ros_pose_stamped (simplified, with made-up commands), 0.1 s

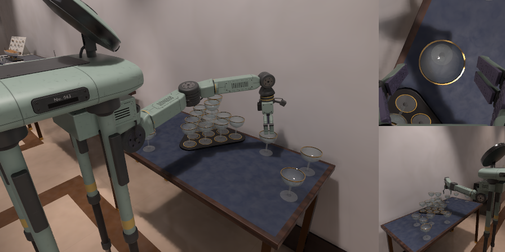R 881 -252 150, 7 -14 -99, -88 -47 0, 106. Base. Camera -186 -748 714, 64 63 -44, 69 -72 -3
pose: {position: {x: 0.8807, y: -0.2516, z: 0.1498}, orientation: {x: 0.856, y: -0.511, z: 0.069, w: 0.043}}
gripper: {position: 0.1060}
base: {forward: 0.0000, left: 0.0000, turn_left: 0.000}

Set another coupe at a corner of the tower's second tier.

pose: {position: {x: 0.8824, y: -0.2568, z: 0.1467}, orientation: {x: 0.860, y: -0.503, z: 0.074, w: 0.043}}
